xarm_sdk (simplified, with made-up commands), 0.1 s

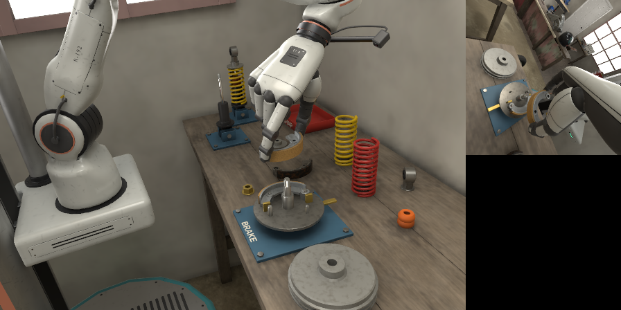R 453 -271 175, -9 20 -97, -90 -44 0, 67, tips 22 7 177, 22 125 178, 9 64 89, -14 60 80, -31 60 72. Base. Camera 138 -856 497, 29 84 -46, 92 -38 -11
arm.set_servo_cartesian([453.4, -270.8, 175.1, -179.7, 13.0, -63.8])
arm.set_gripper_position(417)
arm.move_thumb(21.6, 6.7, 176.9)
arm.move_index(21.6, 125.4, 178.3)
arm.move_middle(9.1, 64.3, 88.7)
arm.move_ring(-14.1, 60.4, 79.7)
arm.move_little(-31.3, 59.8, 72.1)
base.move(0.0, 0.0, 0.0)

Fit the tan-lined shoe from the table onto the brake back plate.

arm.set_servo_cartesian([443.8, -303.9, 155.6, -180.2, 12.7, -78.6])
arm.set_gripper_position(322)
arm.move_thumb(22.6, 32.1, 176.2)
arm.move_index(23.0, 99.4, 177.3)
arm.move_middle(9.1, 64.3, 88.6)
arm.move_ring(-14.8, 60.1, 79.5)
arm.move_little(-30.7, 59.8, 72.0)
